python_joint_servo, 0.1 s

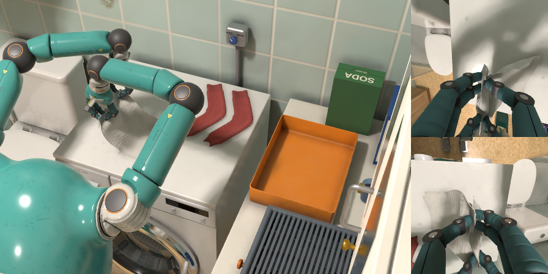R joints 137 44 -83 102 109 -73 -5, 446 68 990, 9 23 -97, -5 97 23, 0, tips 0 -20 143, 12 -3 143, -12 -4 144. L joints 137 40 -91 74 -72 101 -29, 551 69 995, -1 23 -97, 2 -97 -23, 0, tips 0 17 143, 12 -1 145, -12 3 145. Torso joints 384. Base. Camera -564 -744 2181, 63 28 -72, 37 -93 -3
right.servo_j([2.385, 0.769, -1.448, 1.781, 1.901, -1.269, -0.085])
right.gripper.move(0.000)
right.move_thumb(0.000, -0.020, 0.143)
right.move_index(0.012, -0.003, 0.143)
right.move_middle(-0.012, -0.004, 0.144)
left.servo_j([2.383, 0.705, -1.589, 1.292, -1.248, 1.754, -0.502])
left.gripper.move(0.000)
left.move_thumb(0.000, 0.017, 0.143)
left.move_index(0.012, -0.001, 0.145)
left.move_middle(-0.012, 0.003, 0.145)
torso.move(0.384)
base.move(0.000, 0.000, 0.000)

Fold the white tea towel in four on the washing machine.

right.servo_j([2.467, 0.638, -1.424, 1.614, 1.964, -1.358, -0.077])
right.move_thumb(0.000, 0.005, 0.131)
right.move_index(0.012, -0.019, 0.133)
right.move_middle(-0.012, -0.023, 0.132)
left.servo_j([2.417, 0.824, -1.564, 1.346, -1.219, 1.798, -0.560])
left.move_thumb(0.000, -0.007, 0.130)
left.move_index(0.012, 0.019, 0.133)
left.move_middle(-0.012, 0.024, 0.132)
